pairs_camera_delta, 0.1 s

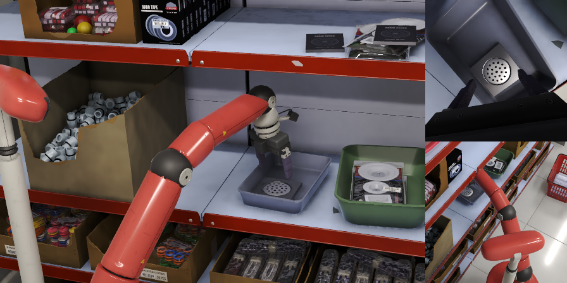R 176 74 1984, 21 82 52, 64 28 -71, 92. Camera 981, -6 -91 -41

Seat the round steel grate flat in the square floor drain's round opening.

position x=-19 y=-12 z=-25 rotation rx=+0.0 ry=+0.0 rz=+0.1
